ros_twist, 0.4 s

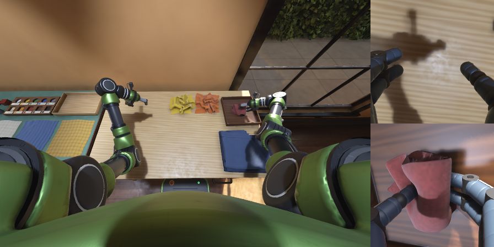R 639 -441 843, 28 29 -92, 0 -95 -30, 34, tips 0 -26 145, 12 25 147, -12 24 147. L 584 296 981, 31 0 -95, 0 -100 0, 71, tips 0 44 146, 12 -44 147, -12 -44 147. Base. Head 0 62. Camera 99 -1 1625, 47 0 -88, 0 -100 0

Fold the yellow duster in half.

right_twist: {linear: {x: -0.002, y: -0.014, z: 0.007}, angular: {x: -0.06, y: 0.00, z: 0.00}}
right_gripper: {position: 0.054}
right_thumb: {thumb_x: 0.000, thumb_y: -0.016, thumb_z: 0.001}
right_index: {index_x: 0.000, index_y: 0.016, index_z: 0.001}
right_middle: {middle_x: 0.000, middle_y: 0.017, middle_z: 0.001}
left_twist: {linear: {x: 0.000, y: 0.000, z: 0.000}, angular: {x: 0.00, y: 0.00, z: 0.00}}
left_gripper: {position: 0.072}
left_thumb: {thumb_x: 0.000, thumb_y: 0.000, thumb_z: 0.000}
left_index: {index_x: 0.000, index_y: 0.000, index_z: 0.000}
left_middle: {middle_x: 0.000, middle_y: 0.000, middle_z: 0.000}
cmd_vel: {linear: {x: 0.000, y: 0.000}, angular: {z: 0.000}}
head: {pan: 0.00, tilt: 0.00}
